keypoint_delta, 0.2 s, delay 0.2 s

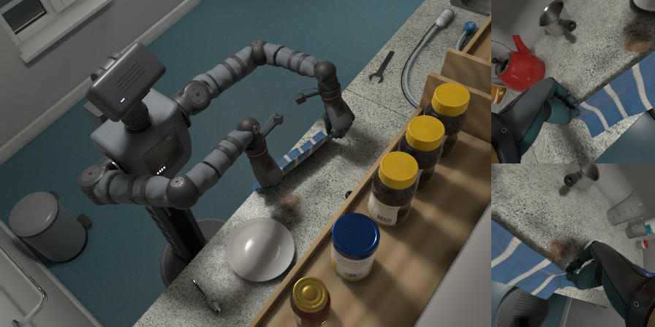R -86 1124 694, -22 97 10, 63 22 -75, 0, tips 14 37 124, 21 50 125, 7 51 125, -12 47 121, -27 48 109. L 117 1124 865, -15 97 18, -54 -24 81, 0, tips 15 -38 125, 21 -52 126, 5 -51 127, -12 -47 122, -28 -49 110. Camera 2136, -11 82 56, 99 14 0

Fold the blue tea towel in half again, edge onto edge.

R531540470500501489501500488t506538480i498478489m498489494r500500500l500500500 L531540465500500500500500500t506460478i499521489m500514492l500499500
